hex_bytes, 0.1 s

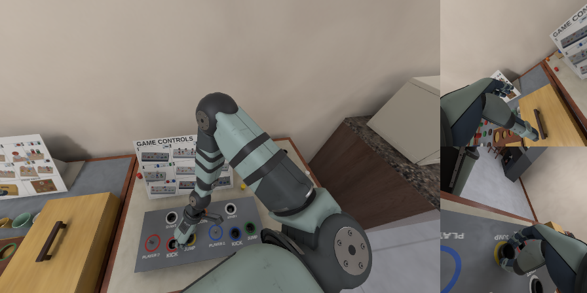R -116 643 100, 0 100 0, -64 0 -77, 28, tips 12 18 104, 19 59 105, 6 60 105, -8 36 47. L -476 323 93, -1 100 0, 50 1 -87, 81, tips 13 10 103, 18 -89 104, 3 -89 105, -11 -90 102. Base. Head -30 49. Camera 1518, 0 76 65, 100 0 0

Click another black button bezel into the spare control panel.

7FC7FB800800800800D4A800800800800800800800800800800800800800800800800800800000800800800800800800800800800800800800800800800800800
